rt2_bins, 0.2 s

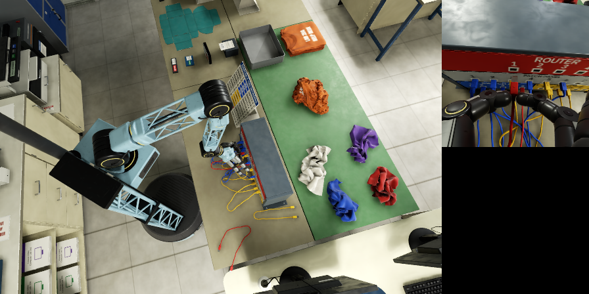R 464 -429 184, 43 -53 -73, -74 -67 5, 6, tips 0 -18 158, 30 126 156, 0 11 160, -30 124 157. Camera -26 -639 1659, 30 22 -93, 48 -88 -5

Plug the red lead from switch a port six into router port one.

0 128 128 128 128 128 128 255 128 128 128 128 128 128 128 128 128 128 128 128
